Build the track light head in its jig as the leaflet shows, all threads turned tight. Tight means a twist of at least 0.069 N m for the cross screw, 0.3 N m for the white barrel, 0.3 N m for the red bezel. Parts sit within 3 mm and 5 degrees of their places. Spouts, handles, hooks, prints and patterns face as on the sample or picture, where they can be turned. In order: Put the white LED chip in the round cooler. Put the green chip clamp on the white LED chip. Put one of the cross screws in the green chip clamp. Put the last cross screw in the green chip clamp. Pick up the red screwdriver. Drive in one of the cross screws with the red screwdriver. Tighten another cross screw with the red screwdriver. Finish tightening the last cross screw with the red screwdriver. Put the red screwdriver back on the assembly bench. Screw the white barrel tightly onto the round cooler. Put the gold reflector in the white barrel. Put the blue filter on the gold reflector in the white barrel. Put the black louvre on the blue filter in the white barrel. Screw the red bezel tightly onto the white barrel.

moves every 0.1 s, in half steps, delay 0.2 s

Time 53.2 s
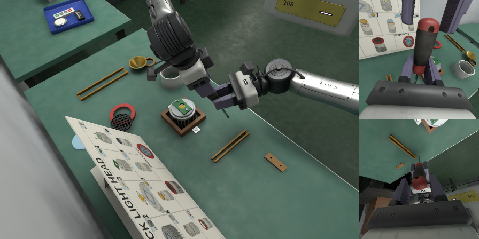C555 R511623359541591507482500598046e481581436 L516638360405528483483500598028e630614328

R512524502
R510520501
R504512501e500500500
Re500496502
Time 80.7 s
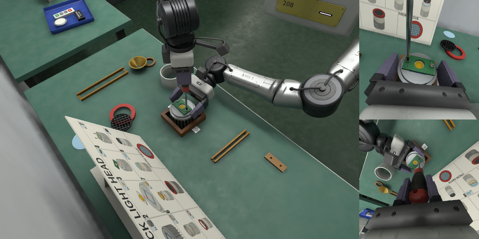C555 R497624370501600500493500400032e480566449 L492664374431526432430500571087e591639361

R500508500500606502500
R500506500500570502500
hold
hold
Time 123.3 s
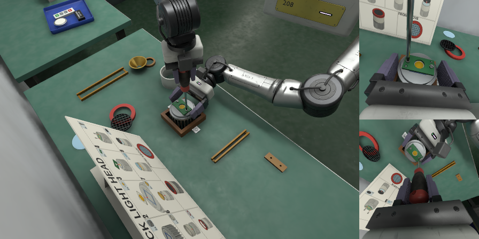C555 R497624370500600499600500507033e475580449 L492664374431526432430500571087e591639361

R500506500500618500500
R500506500500618500500e504486500
R500506500500610500500
R500506500500574500500
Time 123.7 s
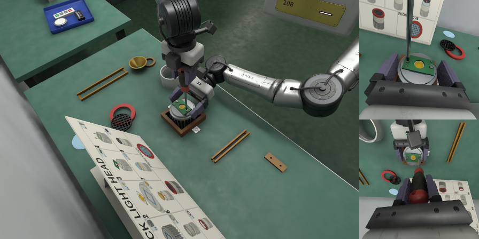C555 R496624370500600499574500433033e475578449 L492664374431526432430500572087e591639361

R500506500500534500500
hold
hold
R500506500500548500500
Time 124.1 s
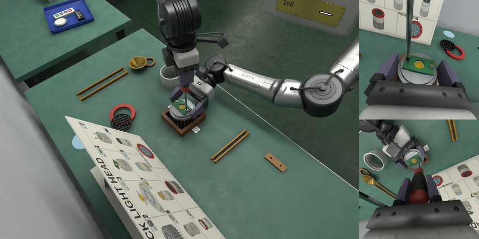C555 R497624370499600500532500405033e476576449 L492664374431526433430500572087e591639360

R500506500500594500500e504490500
R500506500500618500500
R500506500500620500500e506482501
R500506500500620500500
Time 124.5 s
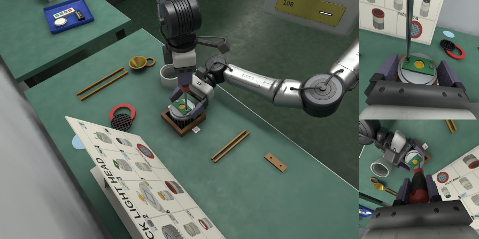C555 R497624370499600500503500400033e476575449 L492664374431526433430500572087e591639360

R500506500500614500500
R502506500500576500500
hold
R500506500500512500500
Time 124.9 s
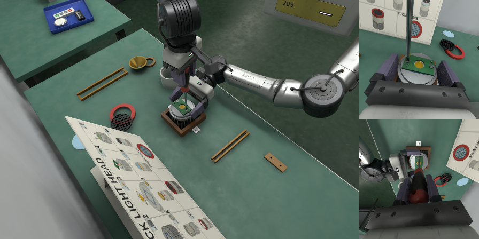C555 R496624370499600501438500422033e477572449 L492664374430526433431500572087e591639360

hold
hold
R500506500498496500500
R500506500498486500500e500498502
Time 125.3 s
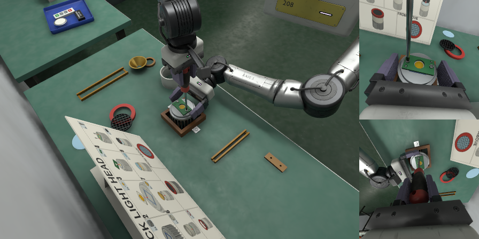C555 R497624370499600501422500437033e478571449 L492664374430526433431500572087e591639360

R500506500500486500500
hold
hold
hold
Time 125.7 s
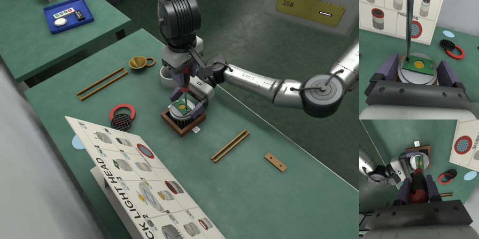C555 R496624370499600501427500432033e478571449 L492664374430526433431500572087e591639360

R500498500500484500500
R500490500500466500500
R500488500500438500500
R500492498500418498500
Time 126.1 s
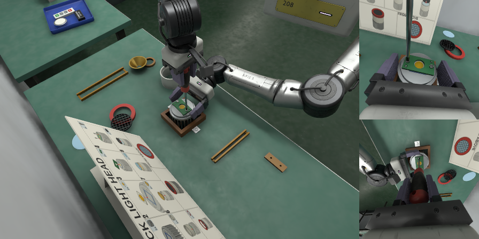C555 R497624370499600501429500429033e478571449 L492664374430526433431500572087e591639360

R500498498500406498500e494512503
R500500498500404500500
R500500498500402500500
R500500500500402500500e496512500
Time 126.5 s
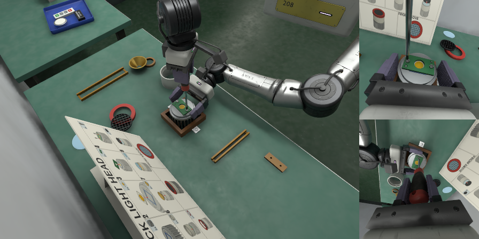C555 R497623370499600500467500406033e477573449 L492664374431526432430500571087e591639361

R498498500500404500500
R500498500500408500500
R500504498500426500500
R500508498500450500500e498506500
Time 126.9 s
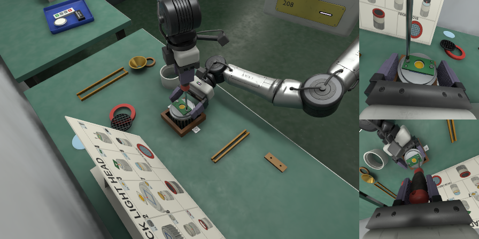C555 R497623370499600500542500409033e476576449 L492664374431526432430500571087e591639361

R500512500500474500500
R500510500500496500500
R500508500500538500500
R500508500500576500500
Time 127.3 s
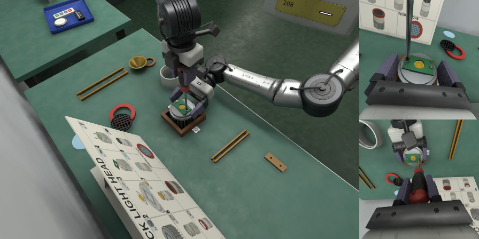C555 R497624370499600499574500433033e475578449 L492664374431526432430500571087e591639361

R500508500498596500500e502490502
R500508500498602500500e504488500
R498508500498606500500e504488500
R500508500500604498500e504492498
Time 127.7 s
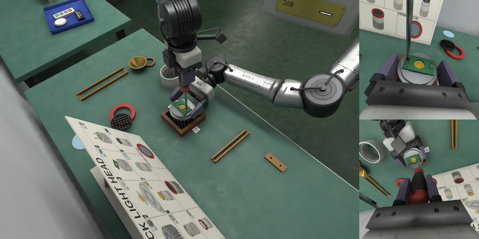C555 R497624370499600500543500410033e476577449 L492664374430526433431500572087e591639360

R500508500500576496500e502494500
hold
R500508500498520498500
hold
